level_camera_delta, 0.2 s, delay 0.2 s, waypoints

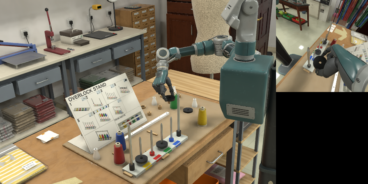R 115 714 1549, 33 91 -24, -57 -1 -82, 35, tips 15 12 124, 15 78 125, 6 45 62, -11 43 55, -22 42 51. Base. Camera 941, -2 40 92, 100 6 0

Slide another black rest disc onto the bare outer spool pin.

R487505469500481500486t502523496i502478495m500500500r500499500l501499501 B500500500
